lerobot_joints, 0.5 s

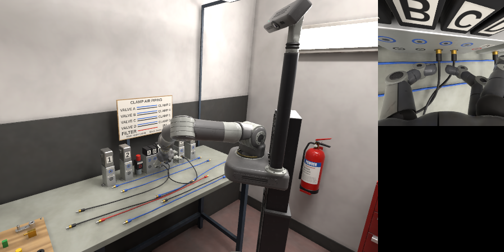R joints -49 77 -66 114 -83 -34 -112, 619 -164 58, 28 -49 -83, -58 -77 26, 17, tips 0 -21 158, 30 125 157, 0 19 160, -30 125 157. Torso joints 881. Base. Camera 47 1106 720, 29 -92 -27, -95 -30 2
{"j1.pos": -48.7, "j2.pos": 76.7, "j3.pos": -66.5, "j4.pos": 113.8, "j5.pos": -83.1, "j6.pos": -33.8, "j7.pos": -111.6, "grip.pos": 11, "thumb_x.pos": 0.0, "thumb_y.pos": -21.1, "thumb_z.pos": 157.5, "index_x.pos": 30.3, "index_y.pos": 124.9, "index_z.pos": 156.8, "middle_x.pos": 0.0, "middle_y.pos": 19.5, "middle_z.pos": 159.8, "ring_x.pos": -30.3, "ring_y.pos": 124.7, "ring_z.pos": 156.8, "t1.pos": 881.1, "forward.pos": 0.0, "left.pos": 0.0, "turn_left.pos": 0.0}

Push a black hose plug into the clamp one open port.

{"j1.pos": -58.6, "j2.pos": 70.3, "j3.pos": -70.2, "j4.pos": 120.6, "j5.pos": -86.0, "j6.pos": -34.5, "j7.pos": -113.3, "grip.pos": 11, "thumb_x.pos": 0.0, "thumb_y.pos": -20.9, "thumb_z.pos": 157.6, "index_x.pos": 30.3, "index_y.pos": 125.0, "index_z.pos": 157.1, "middle_x.pos": 0.0, "middle_y.pos": 19.5, "middle_z.pos": 159.9, "ring_x.pos": -30.3, "ring_y.pos": 124.2, "ring_z.pos": 156.7, "t1.pos": 881.0, "forward.pos": 0.1, "left.pos": 0.0, "turn_left.pos": 0.0}
